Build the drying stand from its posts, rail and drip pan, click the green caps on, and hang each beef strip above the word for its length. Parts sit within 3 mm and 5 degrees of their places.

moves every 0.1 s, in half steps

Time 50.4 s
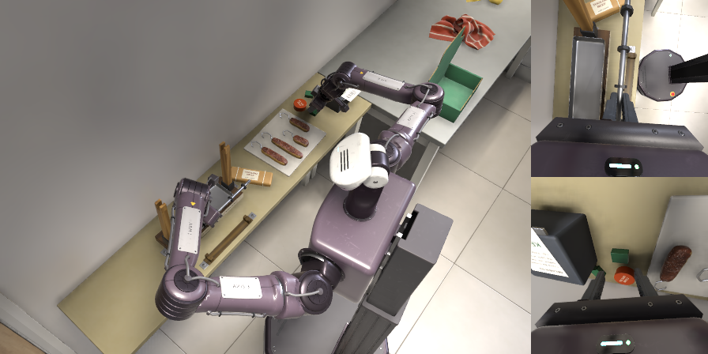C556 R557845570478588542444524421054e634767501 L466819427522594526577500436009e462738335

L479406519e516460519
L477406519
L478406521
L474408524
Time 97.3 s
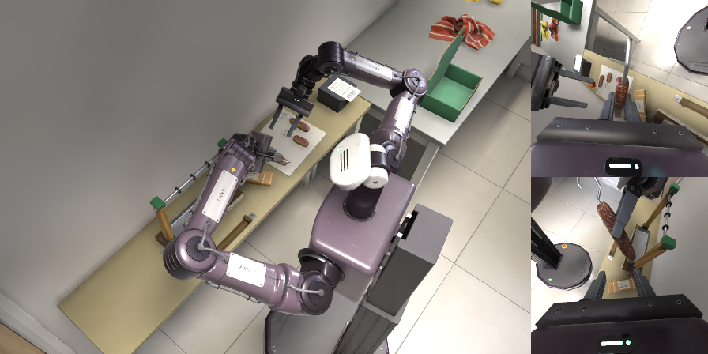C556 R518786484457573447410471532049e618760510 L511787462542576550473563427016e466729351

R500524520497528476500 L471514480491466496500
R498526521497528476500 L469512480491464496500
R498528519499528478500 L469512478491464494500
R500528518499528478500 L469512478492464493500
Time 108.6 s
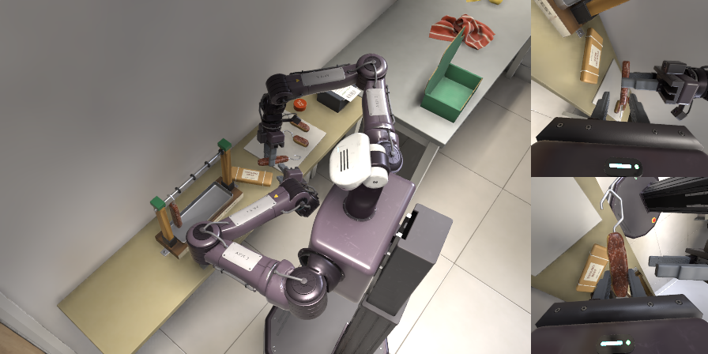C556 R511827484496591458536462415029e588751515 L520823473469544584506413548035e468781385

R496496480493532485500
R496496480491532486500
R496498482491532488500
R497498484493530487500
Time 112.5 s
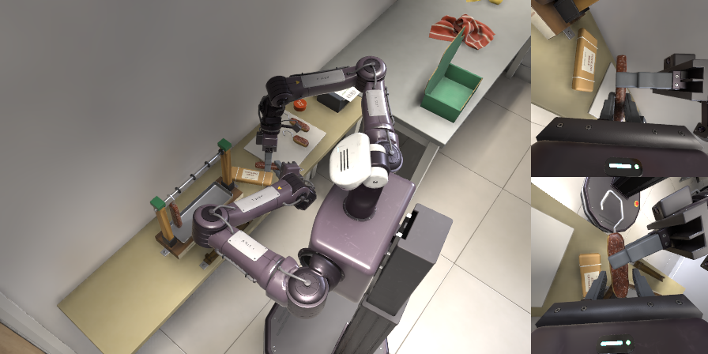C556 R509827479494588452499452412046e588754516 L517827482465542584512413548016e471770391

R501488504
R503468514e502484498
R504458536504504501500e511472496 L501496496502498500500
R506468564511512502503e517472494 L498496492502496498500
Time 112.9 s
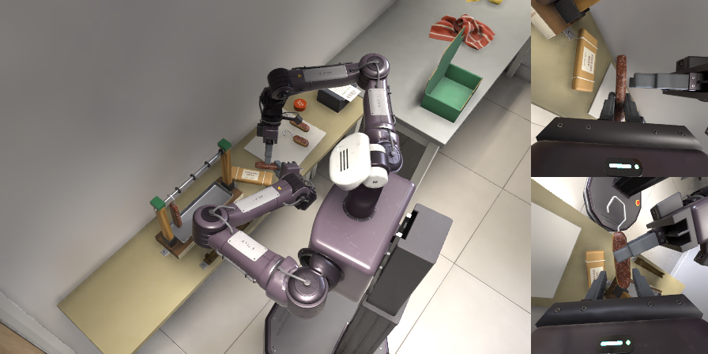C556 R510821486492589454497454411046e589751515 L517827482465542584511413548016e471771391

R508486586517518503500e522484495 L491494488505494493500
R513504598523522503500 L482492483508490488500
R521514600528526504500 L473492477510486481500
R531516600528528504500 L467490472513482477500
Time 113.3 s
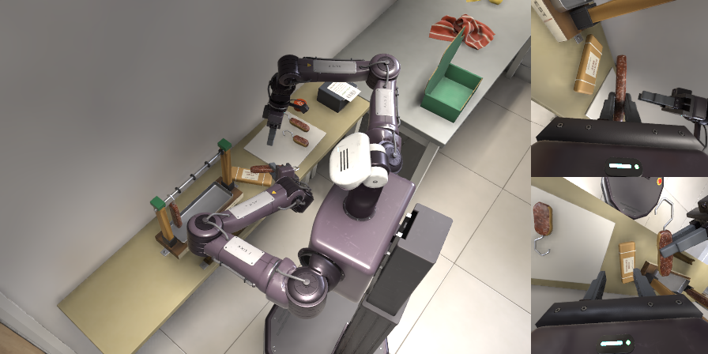C556 R513822508483595472481469407049e597751515 L512826478462541583497410543016e468773387

R541516598526528507500 L465488469515480476500
R547516596526526507500 L465488469515478474500
R552518591526526509500 L465488469515478474500
R557522586526528509500 L463488469515478474500
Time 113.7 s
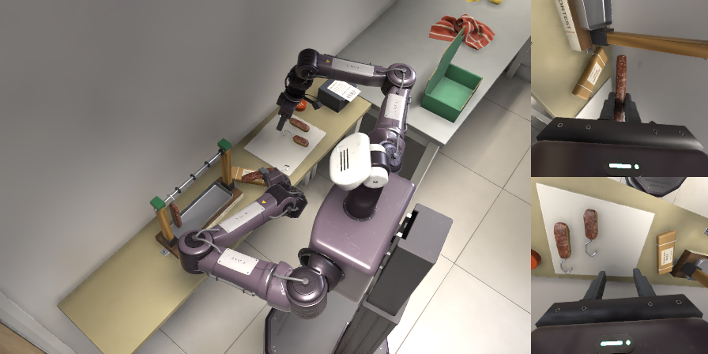C556 R524826529474596495463485408049e611758513 L504823472457540581472409530016e463777377

R566530578524528509500 L463488469517480476500
R573536566525526511500 L461488470517480476500
R577542555523524511500 L461486471517480476500
R577548543521522510500 L463488469517480476500
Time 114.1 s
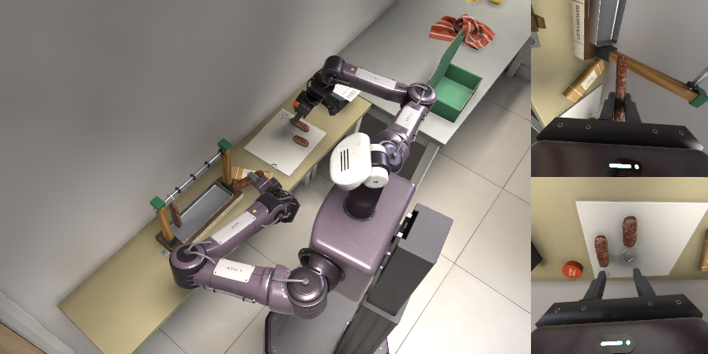C556 R540835543468593517447497415049e628771505 L495821466452538579452413513016e459777367

R562548530516518509500 L463488469518478478500
R538546516509510506500 L461490470518478478500
R518534506504504501500e514514487 L459490472520480477500
R506516501502502500500 L461490471520480477500
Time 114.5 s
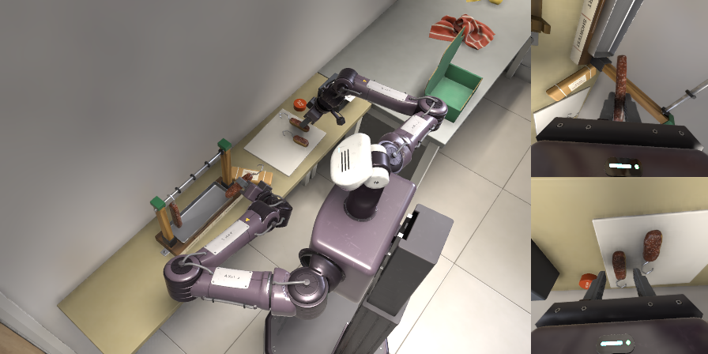C556 R548844547466591525441500419049e637777497 L486819460446536576437423492016e457775358

L461490471520480477500
L463490469520480477500
L463486469520480477500
L463488469520480477500
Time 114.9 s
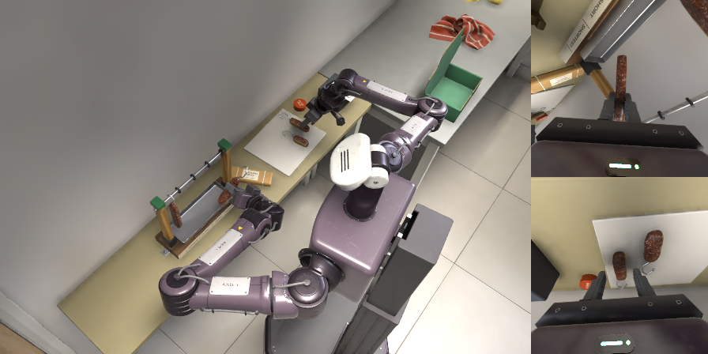C556 R548844547466591525441500419049e638778497 L478817453441536572427438471016e455773348

R500498498 L463490469520480477500
L463490469522480479500
L465490469522480479500
L465486469522482479500
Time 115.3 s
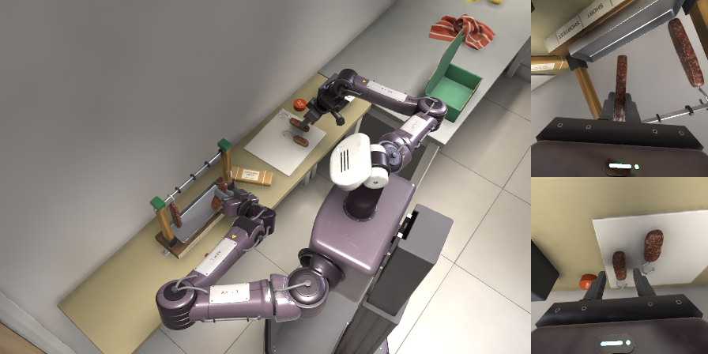C556 R547845547466591525441500419049e638778497 L470815447436535569424457451016e455770340

L464488467522482479500
L464488467523480481500
L466490466523480481500
L467490468524480480500e507488466
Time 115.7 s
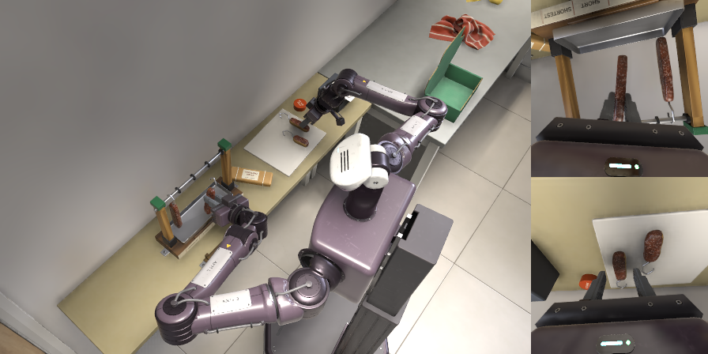C556 R547845547466591525441500419049e638778497 L462812440432533565428479434016e457768330

L467490468523482481500e509494463
L465490471521482481500e510504461
L464492483517486486500e508516472
L464496502510492492500e503530487
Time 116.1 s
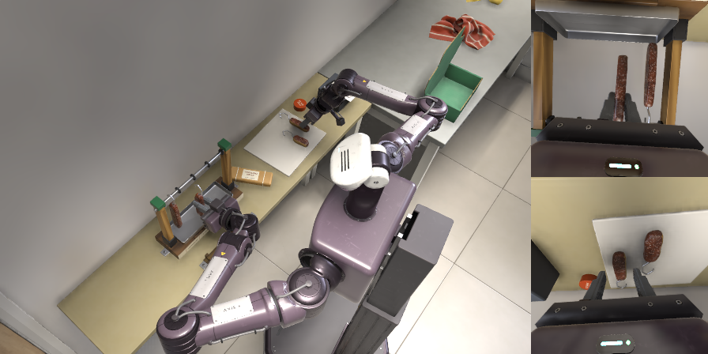C556 R548845547466591525441500419049e637777497 L454811436428533561434498425016e459768323

L471498508505496497500e503526493
L487498505e502514500
L498498498e500504500
Le498498500
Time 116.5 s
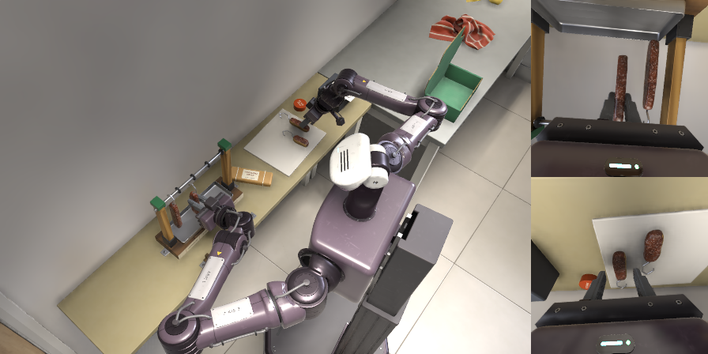C556 R547845547466591525441500419049e637778497 L451811438428533561435500424016e459772322

Le498498500
Le500502502
Le500504500
Le498500500
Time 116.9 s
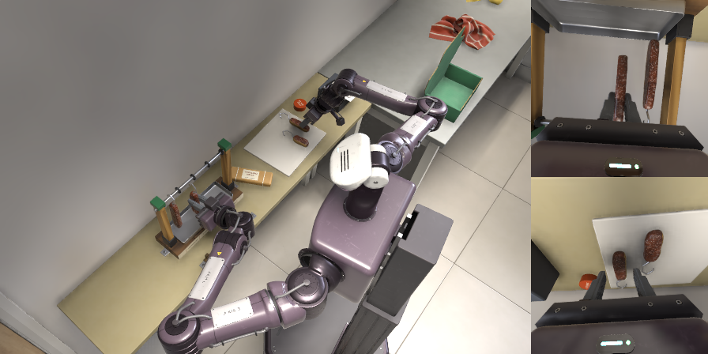C556 R547845547466591525441500419049e637778497 L451811438428533561435500424016e459772322

Le498498502
hold
R502506498 L497498503500500498500
R501520496 L490496512499498496500
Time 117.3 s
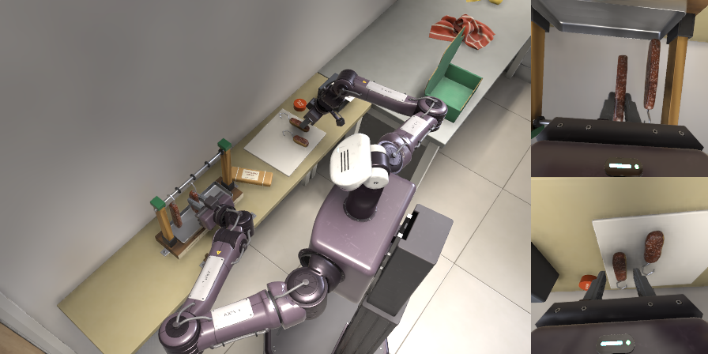C556 R548846547466591525441500419049e638778497 L450810439428534561435500424016e459774322

R501528496500502500500 L481498516e502542510
R502528498 L475500518e499516513
R502528498500500500497 L479504515e497496515
R502526498 L491514508e495486515
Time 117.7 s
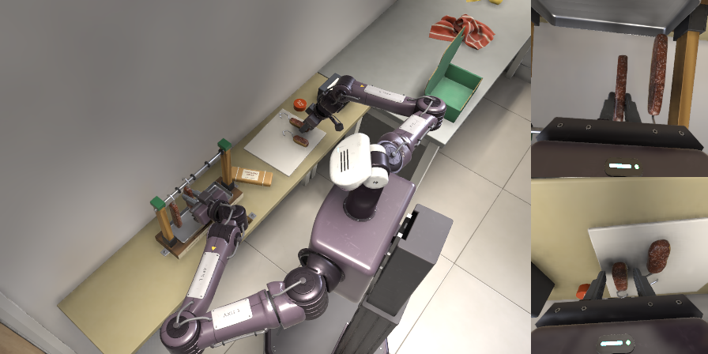C556 R548853547466591525440500420049e637777497 L445812443428534560436500423016e459779324

R502518498 L498520500e494482511
R502506498500500502497 L502522498e494482511
L499516496e496486509
R502496498500500500497 Le497490503
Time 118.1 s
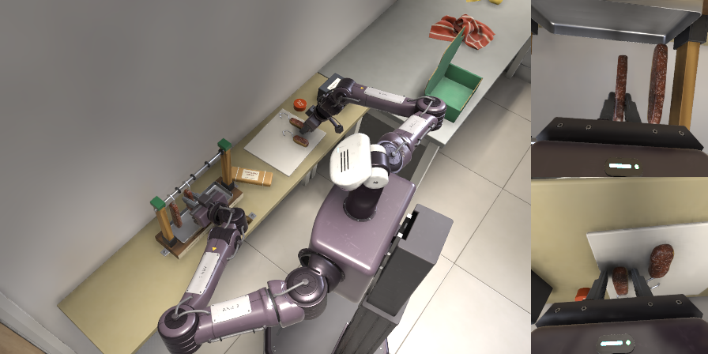C556 R548855547466591525440500420040e637777497 L445816443428534560436500423016e458775326

hold
R502498498500500500497 L502500498
L502500498500500498516
R502498498500500500497
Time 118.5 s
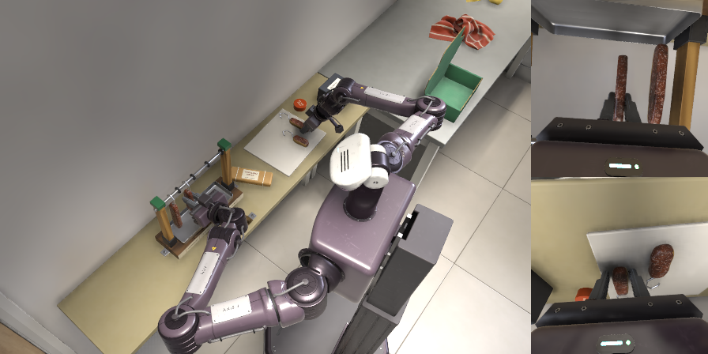C556 R548855547466591525440500420034e637777497 L445816443428535560436501423016e458775326

L501500496
R500498498502500500497
hold
R501498496500500500497
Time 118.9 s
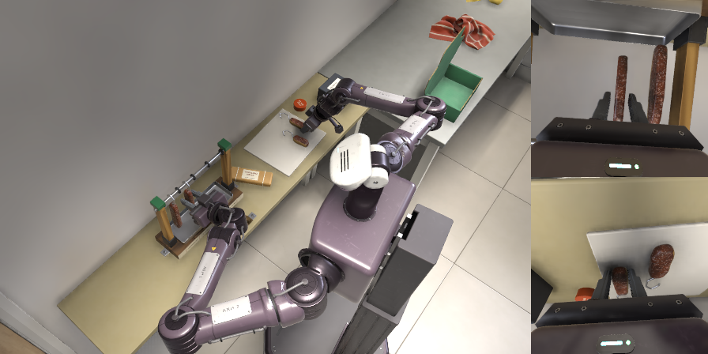C556 R548855547466591525440500420029e637777497 L445816443428535560436501423032e458776326

hold
R502498498500500500497
hold
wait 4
R499474496 L517492484
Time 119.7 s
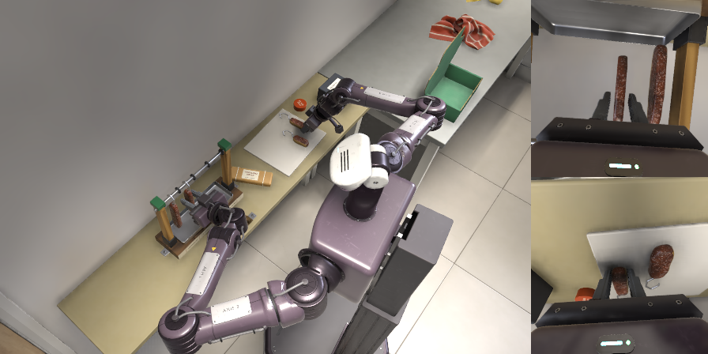C556 R548854547466591525440500420029e637777497 L446816443428535560436501423032e458776326

R495452495502496502500 L534482468500502500503
R485444489505486505500 L544474456498506498500e517514453
R478448484509478504500 L545472452493514495500e528534441
R476456483509476506500 L538472465491520494500e524542458
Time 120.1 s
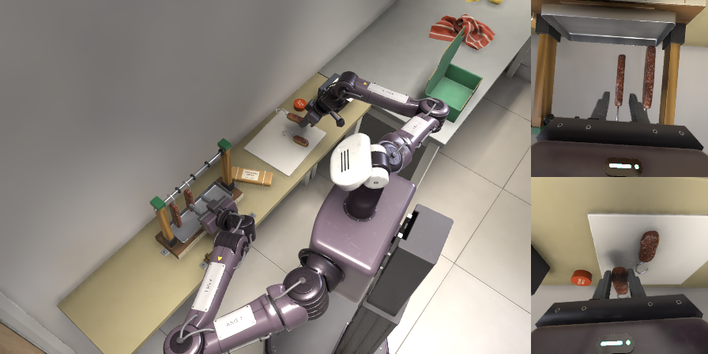C556 R544843545461588525450503413029e639778496 L455810434434539564430499428035e462779316

R476466483509476506500 L524472480489520494500e510532492
R477472487509476506500 L521470491487520495500e497514515
R474468483511472506500 L527456513486524493500e481488543
R471462480512468508500 L533440532486528491500e469462564
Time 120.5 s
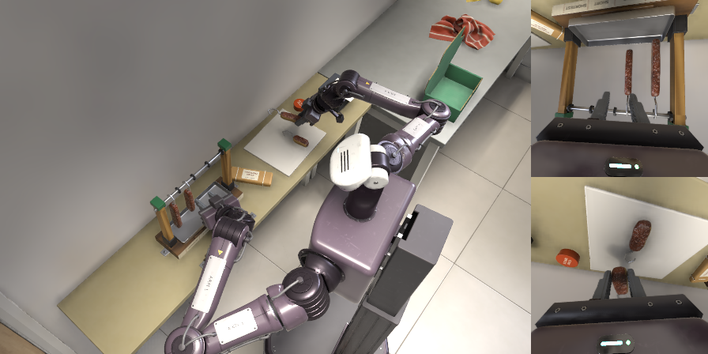C556 R538836541452584523469508405029e640779495 L461802435448548571418497442035e462781318

R468460476514468509500 L537430547484528491500e464446581
R469460478514468509500 L538428555486528493500e475426573
R466458477516468509500 L540426561488528492500e484408561
R468458476518470508500 L538428563488530492500e493408555
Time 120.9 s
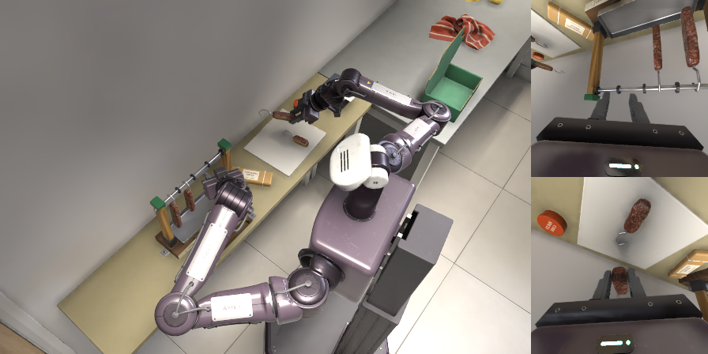C556 R531828537441579519492518402029e640780494 L469786448467558574408498461035e456765333

R468456476519470510500 L537428566488530492500e498430558
R468458476519470510500 L535432566490530492500e502452565
R468460476519470510500 L533438567490532492500e504466567
R468458476519472510500 L529442567490534492500e508468568
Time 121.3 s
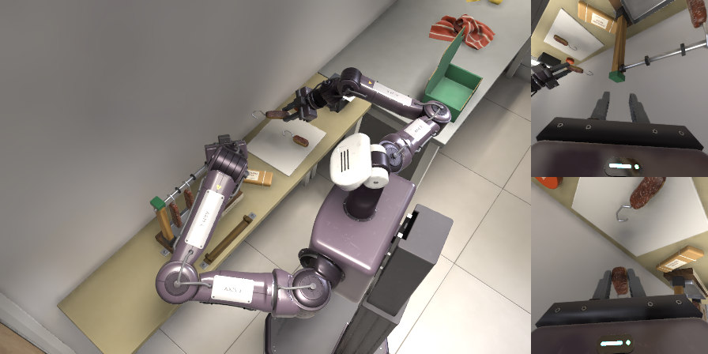C556 R524819532432571515512532406029e640780494 L476772464489566574401501484035e457753347

R468456476521472512500 L524454566492534491500e511470563
R468456476523472511500 L518464564494534491500e516464554
R470458476521474512500 L511474559496534491500e517468552
R471460478521474512500 L506482556496532491500e520476557
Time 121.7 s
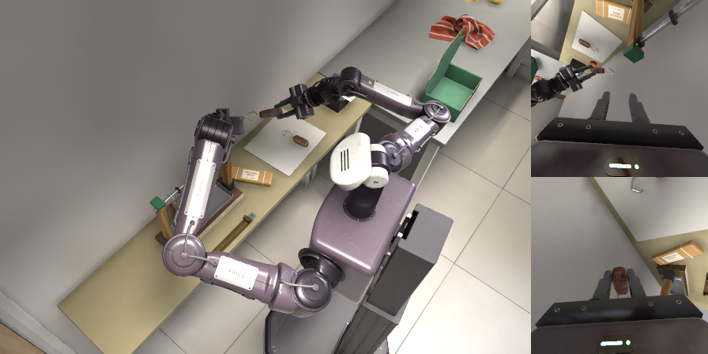C556 R517810528423563511527548417029e640780495 L480765478513570570401508510035e460745360

R468458476523474513500 L506492556496530493500e524482564
R468458476523474513500 L507496554496528493500e527486568
R470458476523474513500 L509506543499520494500
R470458476523476513500 L509516533500510498500
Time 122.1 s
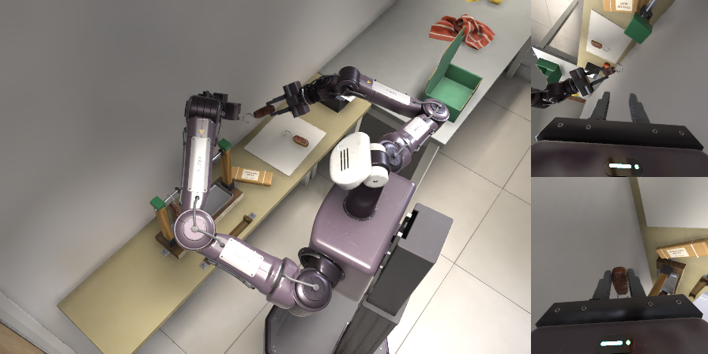C556 R510802523416553506537565433029e639779496 L481766490529571564405513528035e465742373

R470456474523478513500 L505514515
R470456476526478515500 L502502502
R470456474526478515500
R470456474526478515500
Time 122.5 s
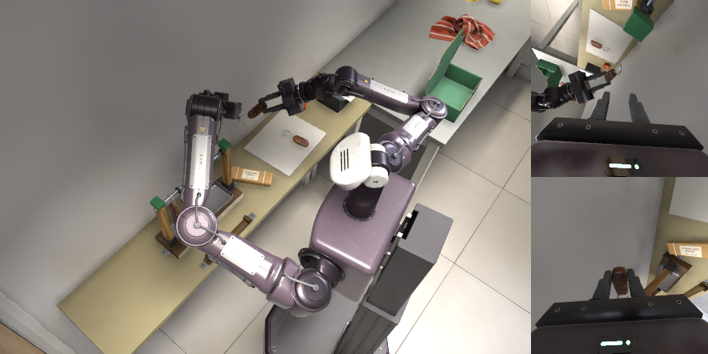C556 R503792518410544500539580454029e637778498 L482767491529571564405513528035e466742376

R471456478526480515500
R471458478528480515500
R470458476528482517500
R470458476528484518500
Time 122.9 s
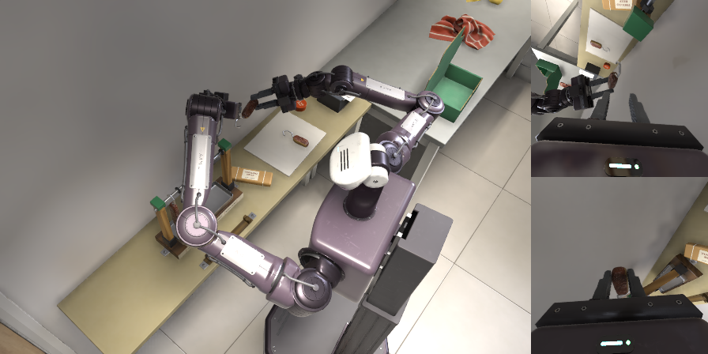C556 R496783514406533495534591477029e634775500 L482767491529571564405513528035e466742376

R472458475526484517500
R472458475526484517500
R473458477528484518500
R475460477526484517500
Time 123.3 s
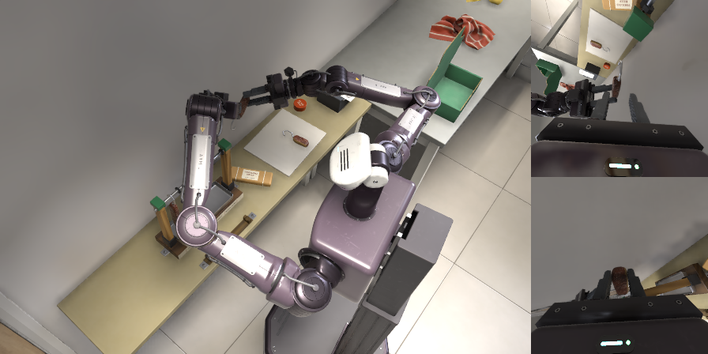C556 R490775509403523489523597501029e631772503 L482767491529571564405513528035e466742375

R479468480521488514500
R486476484514492509500
R494486491507496505500
hold
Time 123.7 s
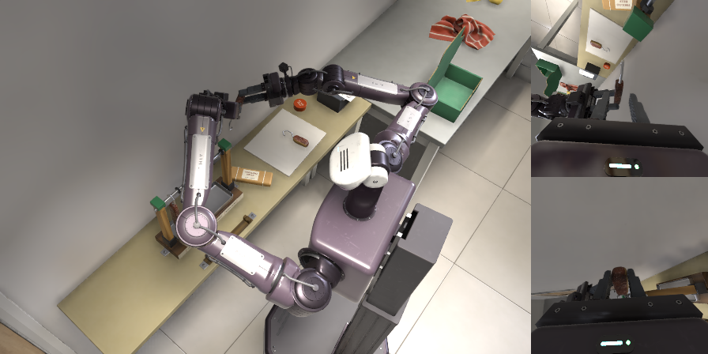C556 R487771507403518486517598511029e629771505 L482767491529571564405513528035e466742375

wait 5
L501498494
hold
hold
L502500498
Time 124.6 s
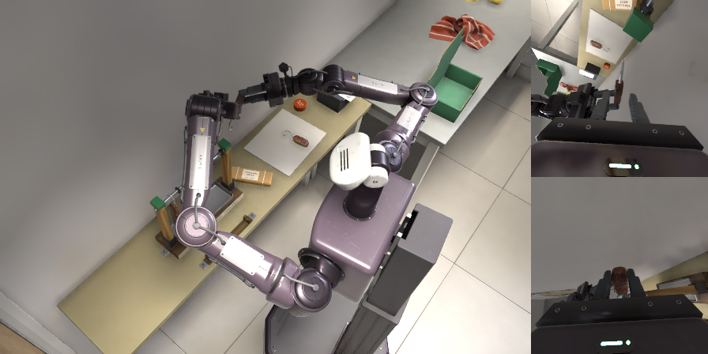C556 R487771507403518486517598511029e629771505 L482767491529571564405513528035e466742375

L502502500
L508510509502502502500
L514518519505502503500
L513522524
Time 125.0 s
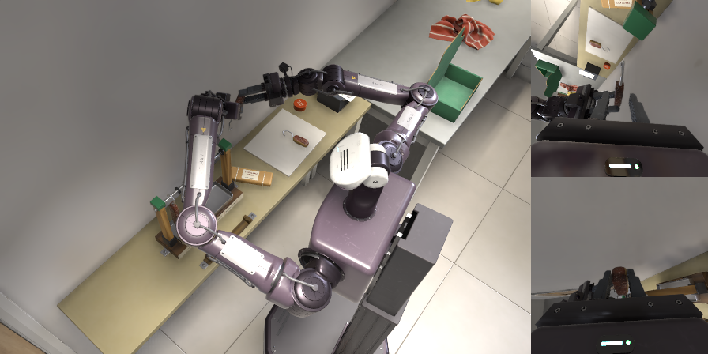C556 R487771507403518486517598511029e629771505 L483769494529570565405511529035e466744377

L510522520500500500497
L510522518500500500500
L509518514
L508510507
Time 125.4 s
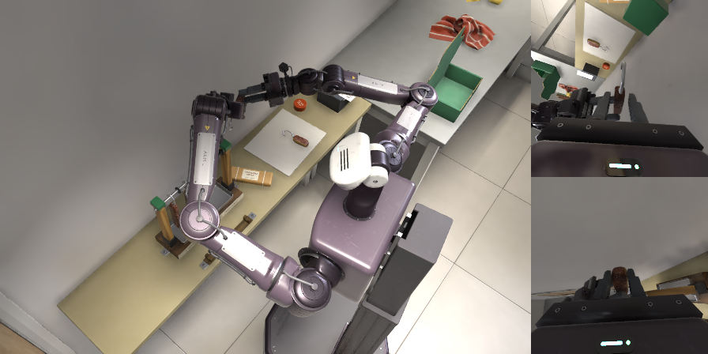C556 R487771507403518486517598511029e629771505 L485774499529570565405511530032e467746381

L504502499500500500497
hold
L499498496500500500497
hold
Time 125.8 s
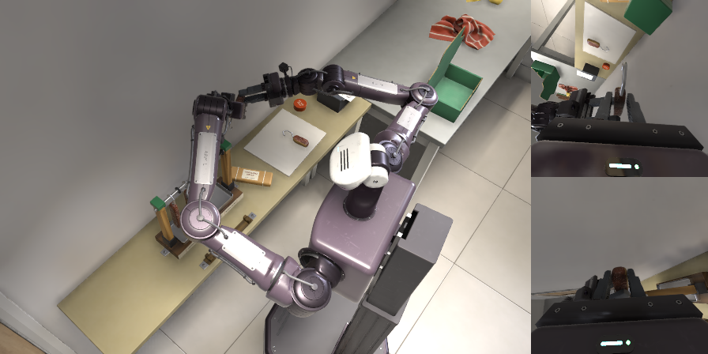C556 R487771507403518486517598511029e629770505 L485775499529570565405511530026e468746381

L501498496502500500497
hold
L501498496500500500497
hold
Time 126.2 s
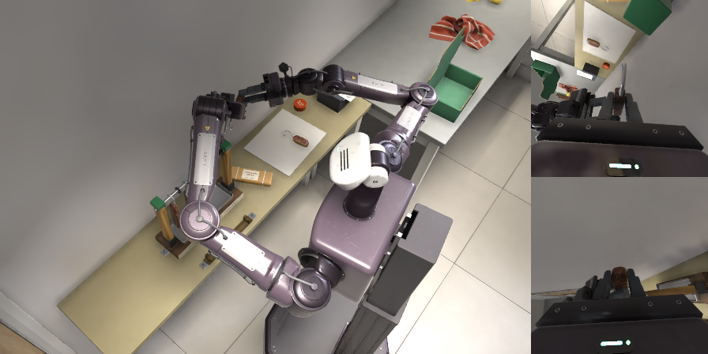C556 R487771507403518486517598511029e629770505 L485775499529570565405511530020e467746381

L502498498500500500497
hold
L499498496500500500497
hold
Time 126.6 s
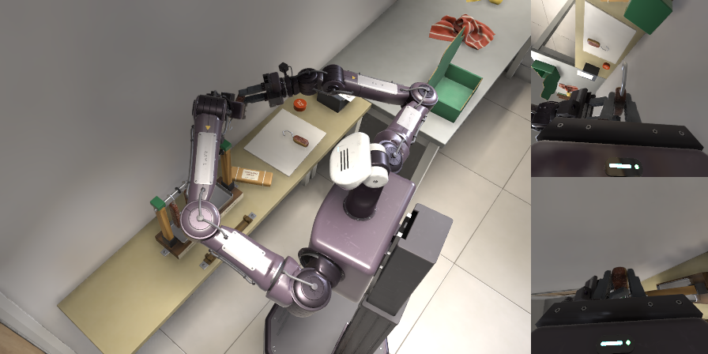C556 R487771507403518486517598511029e629770505 L486775499529570565405512530016e468746381

hold
hold
R501498496500500500517
hold
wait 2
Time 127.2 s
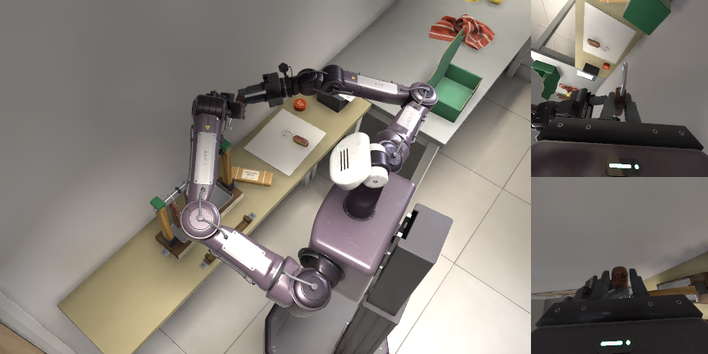C556 R487771507403518486517598511043e629770505 L485775499529570565405512530016e468746381

hold
hold
R514496499
R537492502e519530484
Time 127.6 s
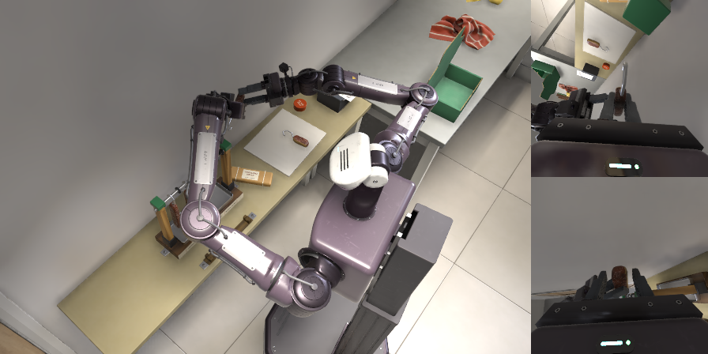C556 R488771507403518486517598511046e630771504 L485775499529570565405512530016e468746381

R550490512505496497500e524528480 L503496493500500502500
R546494523514492489503e510506492 L504496489501502506500
R531502532518490480500e490488508 L501498485503504512500
R513504534522488477500 L498502480503508516500
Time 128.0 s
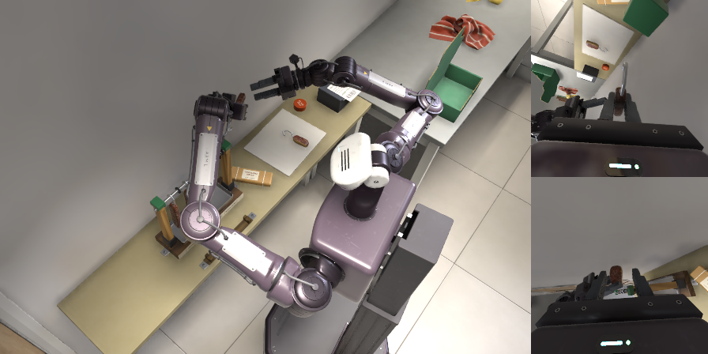C556 R497770512405527483524595520046e632774502 L486774498527571565405507531016e467745380

R505516534523486475500 L498504474503512522500
R509528531520486471500 L499504467504514528500
R518540525516490468500 L503502465505516532500
R525550519513492466500 L504502462503518534500
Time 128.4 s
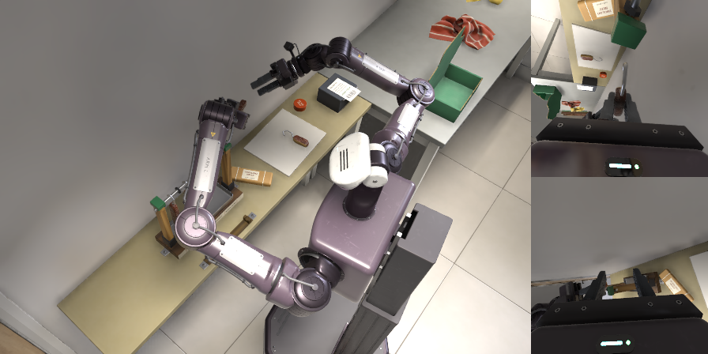C556 R499776520415549480540584536049e625767507 L485776492519574565410487541016e465743374

R528558515511492465500 L502502463503518534500
R527564513509494465500 L501502465503516532500
R529570510509496463500 L499504465503516532500e498480474
R532572507506496462500 L499504465503516532500
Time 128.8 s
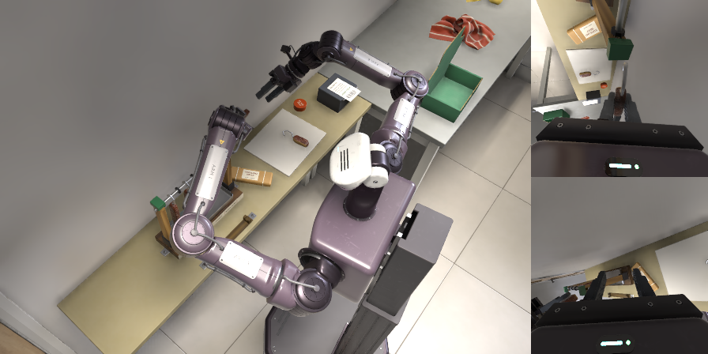C556 R505791523433571480559568544049e619762510 L485777485508576565422464551016e464739368

R534570505504496462500 L499506465503518532500
R534572505504496462500 L499508465501518533500
R536574505504496462500 L499510465499516533500
R538576504504498462500 L497510466499516533500
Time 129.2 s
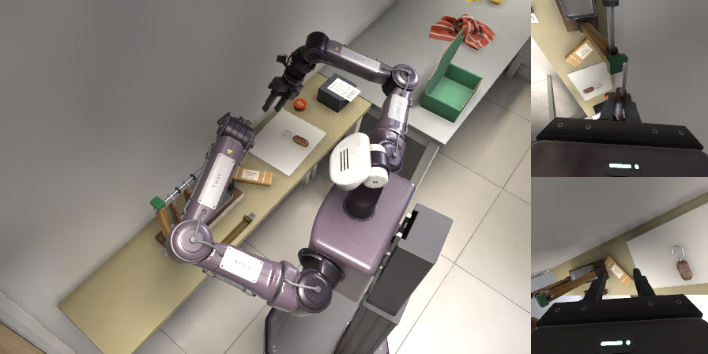C556 R513807525456588480574547548049e612759513 L485779477497576565441446560016e464736362

R540574504505498464500e461480508 L497512466498518531500
R541574501505496464500e459474507 L496514464496518531500
R546572503507492464500e457478507 L494516464495516534500
R552574503509490465500e459488507 L495516466495516534500
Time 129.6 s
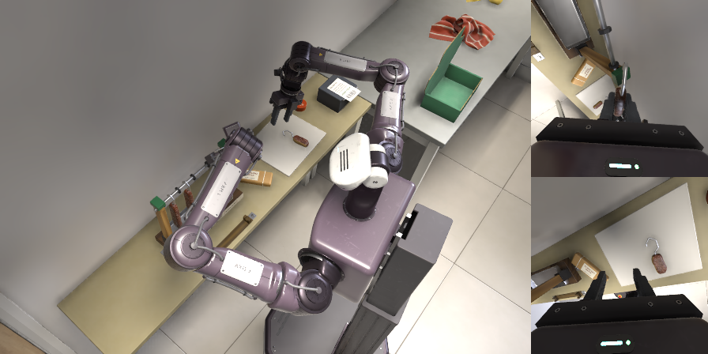C556 R522824526483597483582524552049e604754514 L483782470487575564464436568016e464734358

R556572504510486469500e468494505 L495520468495516532500
R562564505511478475500e480498502 L493520469494516530500
R564548503513472485500e510508500 L491520469493516532500
R559526500513470495500e540512496 L491520469491516533500
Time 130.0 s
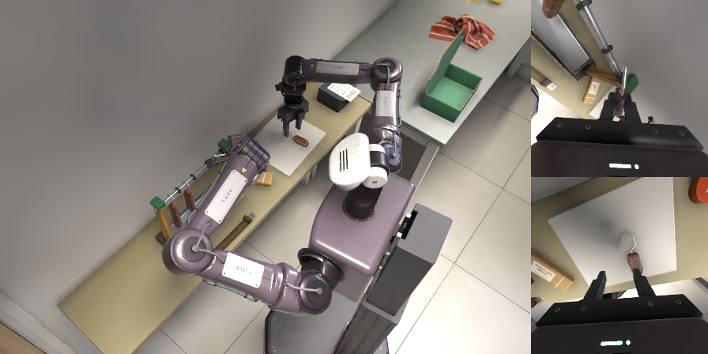C556 R535838528503599490575504566049e602755515 L481787464477574563489434574016e464732355

R555512499511468504500e553518491 L491522469491516533500
R547510500511470506500e552518487 L489522470490516531500
R535516499509476506500 L487522470490516531500
R520526498505484505500 L484524473488514531500e504490501
